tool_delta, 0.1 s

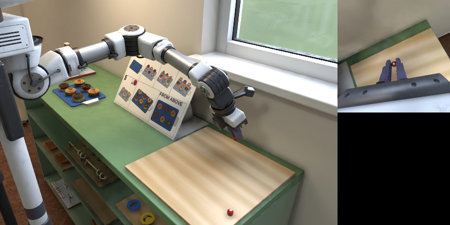R 219 474 756, 43 87 23, 47 0 -89, 14. Camera 560, 0 46 89, 100 0 0

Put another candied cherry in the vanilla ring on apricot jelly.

R475466464503494494498
